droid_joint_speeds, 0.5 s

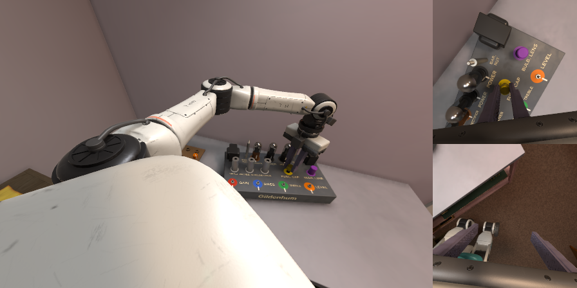R joints 109 62 -76 123 -65 110 -114, 330 -260 1092, 0 0 -100, 0 -100 0, 128. L joints 89 41 -94 75 -90 85 -145, 557 276 894, 0 0 -100, 2 -100 0, 22. Torso joints 357. Base. Head 62 40. Camera 110 75 1336, 36 68 -64, 88 -47 0

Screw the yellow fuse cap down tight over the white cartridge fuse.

[0.00, 0.00, 0.00, 0.00, 0.00, 0.00, 0.00, 0.00, -0.01, 0.00, 0.01, 0.00, 0.00, 0.00, -0.44, 0.71, 0.000, 0.000, 0.000, 0.000, 0.00, 0.00]
